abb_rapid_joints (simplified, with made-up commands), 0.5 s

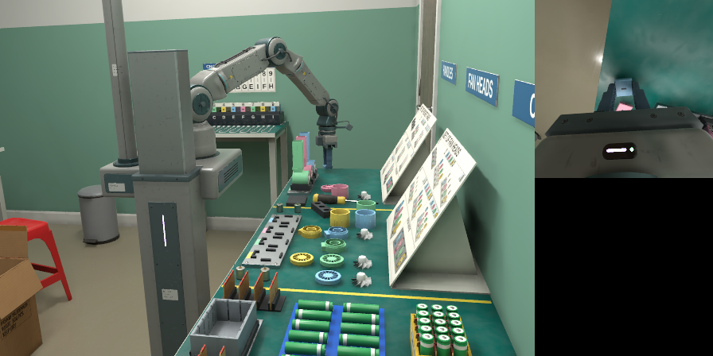R joints 33 63 -5 71 6 46 30, 570 -374 830, 0 0 -100, -94 -35 0, 30. Torso joints 582. Base. Camera -1434 -548 1285, 95 20 -24, 20 -98 -4
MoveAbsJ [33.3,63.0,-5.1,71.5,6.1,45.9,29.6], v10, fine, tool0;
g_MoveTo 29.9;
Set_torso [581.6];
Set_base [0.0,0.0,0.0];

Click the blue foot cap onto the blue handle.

MoveAbsJ [31.8,48.8,-7.8,79.9,7.6,51.8,35.2], v300, fine, tool0;
g_MoveTo 0.0;
